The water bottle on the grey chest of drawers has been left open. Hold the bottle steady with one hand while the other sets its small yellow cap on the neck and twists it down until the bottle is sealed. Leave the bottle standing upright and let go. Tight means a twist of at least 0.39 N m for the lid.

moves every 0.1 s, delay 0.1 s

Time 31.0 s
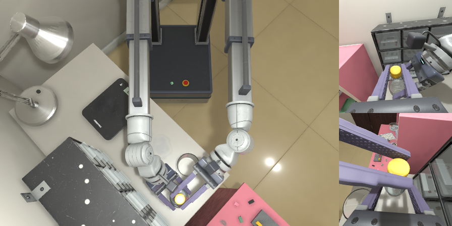C574 R508713239547573450427500432058e478667295 L504690239429537440435500576030e547667304

L498499504500524500500
L498499504500523500500
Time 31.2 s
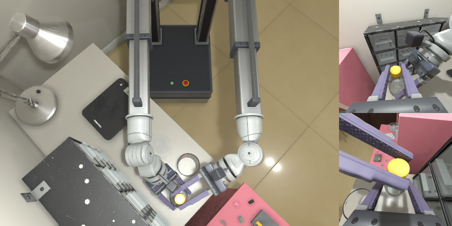C574 R508713239547573450427500432058e478667295 L503690239419537454451500587030e553667295

L499499504500522500500
L499499504500519500500
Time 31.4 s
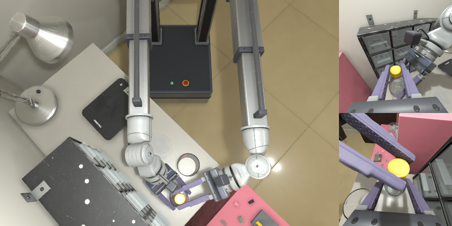C574 R508713239547573450427500432058e478667295 L503690240414537464462500592030e557667288

L499499503500515500510
L499499503500509500500
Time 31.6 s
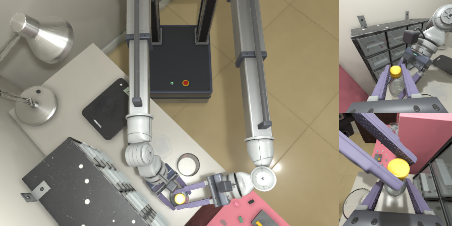C574 R508713239547573450427500432058e478667295 L503690240409537479478500597030e559667280

L500499502
hold
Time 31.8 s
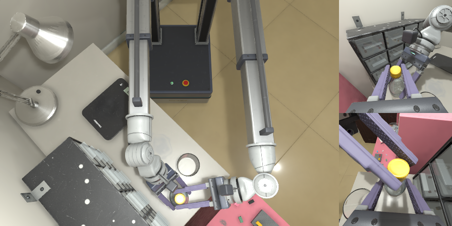C574 R508713239547573450427500432058e478667295 L503690241408537484483501598030e560667276

hold
hold
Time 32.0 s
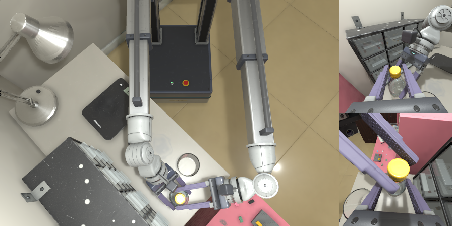C574 R508713239547573450427500432058e478667295 L503690241408537484483501599040e560667276

L500498500
L500498499500495500500
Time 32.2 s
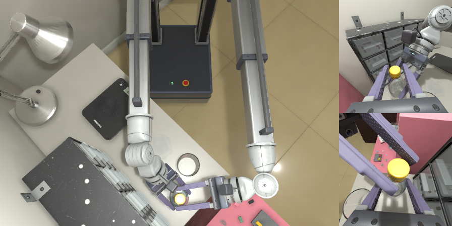C574 R508713239547573450427500432058e478667295 L503690241408537484483500599040e560667276

L500498499500489500500
L500498499500483500500
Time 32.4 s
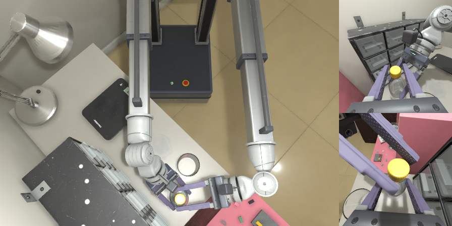C574 R508713239547573450427500432058e478667295 L503690240409537480479500598040e559667277

L501498499500479500500
L501499499500477500500
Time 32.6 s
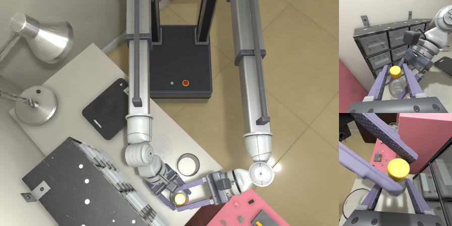C574 R508713239547573450427500432058e478667295 L503690240412536469466500594040e558667283

L501499499500476500500
L502499498500475500500
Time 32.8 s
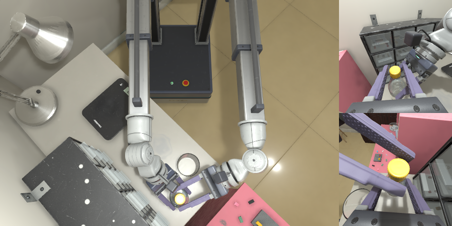C574 R508713239547573450427500432058e478667295 L503690240419537455451500587040e555667291

L502499498500473500500
L503499498500470500500
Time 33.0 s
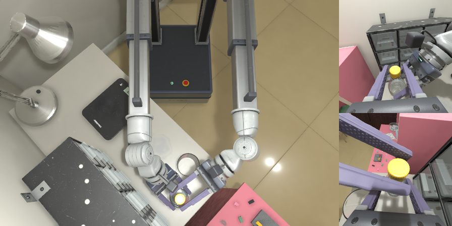C574 R508713239547573450427500432058e478667295 L503690239428537441437500578040e551667299

L503499498500468500482
L503499499500472500500
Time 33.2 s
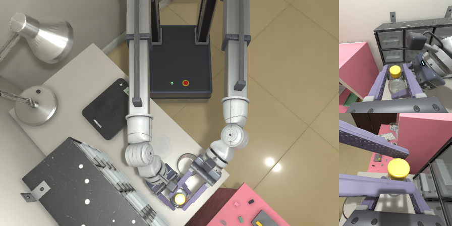C574 R508713239547573450427500432058e478667295 L504690239442537427422500562040e544667307

L502498500499479500478
L502498500499488500500
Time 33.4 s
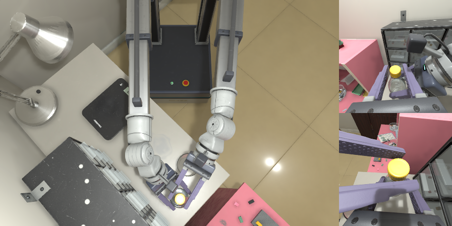C574 R508713239547573450427500432058e478667295 L505690238456537418412499547040e537667314

hold
L500499501500499500500
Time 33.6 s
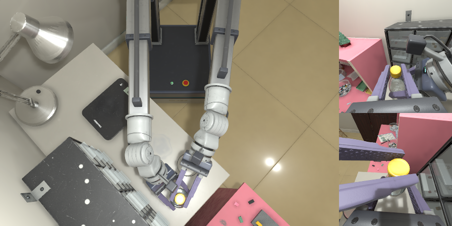C574 R508713239547573450427500432058e478667295 L505690238462537415409500541031e533667316

hold
hold
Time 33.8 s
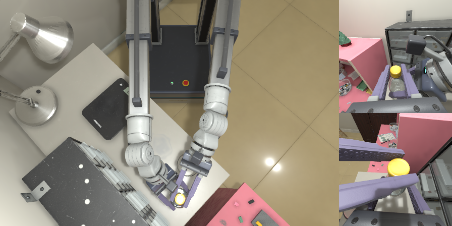C574 R508713239547573450427500432058e478667295 L505690238462537415408500540030e532667316

L499499501500508500500
L498499502500516500500
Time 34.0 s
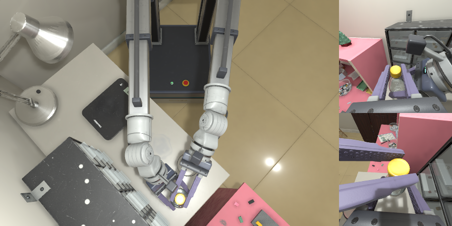C574 R508713239547573450427501432058e478667295 L505690238462537415409500541030e532667316

L498499502500524500500
L497499503500528500500
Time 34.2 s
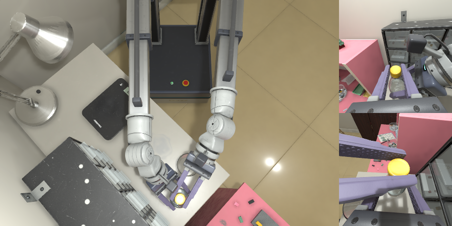C574 R508713239547573450427500432058e478667295 L505690238451537421415500553030e537667314

L497499503500530500500
L497499504500529500500
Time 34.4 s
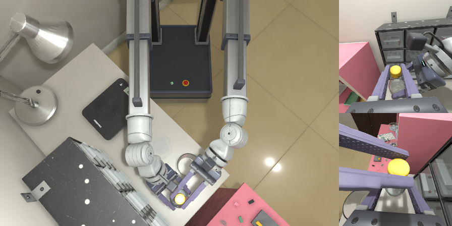C574 R508713239547573450427500432058e478667295 L504690239436537433428500569030e544667308

L497499504500526500500
L498499504500525500500
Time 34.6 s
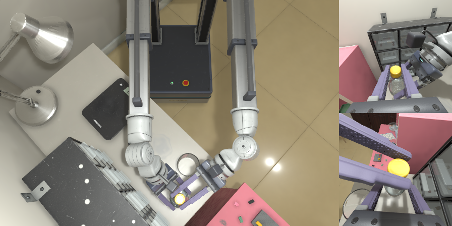C574 R508713239546573450426500432058e478667295 L504690239424537447443500582030e550667300

L498499504500524500500
L499499504500523500500
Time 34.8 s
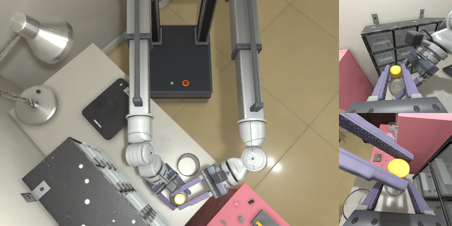C574 R508713239546573450426500433058e478667295 L503690240418537456453500588030e555667292

L499499504500521500500
L499499504500518500500
